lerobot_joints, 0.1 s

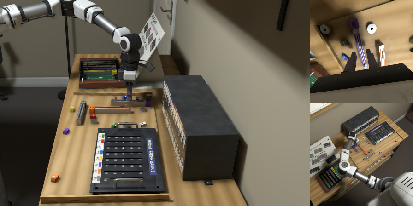R joints -41 102 107 89 77 74 -47, 802 -12 853, -1 0 -100, 5 -100 0, 30. Torso joints 626. Base. Camera 874 -1287 1462, 2 89 -45, 100 0 5
{"j1.pos": -40.9, "j2.pos": 101.6, "j3.pos": 106.7, "j4.pos": 88.7, "j5.pos": 77.3, "j6.pos": 74.3, "j7.pos": -47.1, "grip.pos": 27, "t1.pos": 625.8, "forward.pos": 0.0, "left.pos": 0.0, "turn_left.pos": 0.0}

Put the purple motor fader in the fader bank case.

{"j1.pos": -40.5, "j2.pos": 100.2, "j3.pos": 108.0, "j4.pos": 88.5, "j5.pos": 78.7, "j6.pos": 72.9, "j7.pos": -47.4, "grip.pos": 27, "t1.pos": 625.9, "forward.pos": 0.0, "left.pos": 0.0, "turn_left.pos": 0.0}
